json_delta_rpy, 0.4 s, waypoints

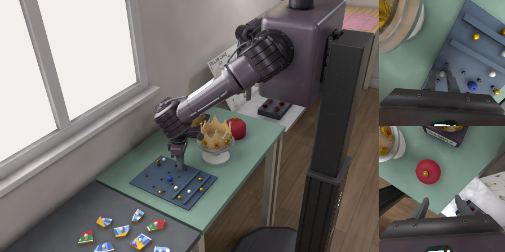R 351 -265 182, 0 0 -100, 71 -71 0, 66. L 431 156 26, 0 1 -100, -38 93 1, 24. Base. Camera -296 1084 966, 49 -68 -54, -83 -56 -5

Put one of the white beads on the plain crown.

{"right": {"position": {"x": 0.0, "y": -0.2, "z": 0.0}}, "left": {"position": {"x": -0.3, "y": 0.0, "z": -4.7}, "rotation": {"roll": 0.0, "pitch": -0.1, "yaw": 0.0}}, "base": {"forward": 0.1, "left": 0.0, "turn_left": 0.0}}
